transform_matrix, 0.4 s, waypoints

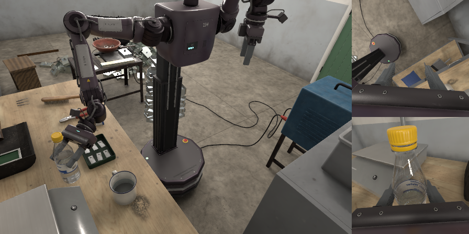R 347 -730 109, 50 -80 -33, -85 -53 0, 61. L 470 -59 394, 0 -1 -100, 77 -64 0, 66. Camera 951 -723 718, -62 47 -63, 57 82 6
right matrix: 0.171 -0.849 0.500 0.347 -0.283 -0.528 -0.800 -0.730 0.944 -0.005 -0.331 0.109; gripper: 0.061
left matrix: 0.639 0.769 -0.001 0.470 0.769 -0.639 -0.006 -0.059 -0.006 0.003 -1.000 0.394; gripper: 0.066

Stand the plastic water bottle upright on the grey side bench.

right matrix: 0.180 -0.847 0.500 0.344 -0.289 -0.531 -0.796 -0.729 0.940 -0.001 -0.341 0.105; gripper: 0.088
left matrix: 0.639 0.769 -0.003 0.471 0.769 -0.639 -0.005 -0.061 -0.006 0.000 -1.000 0.394
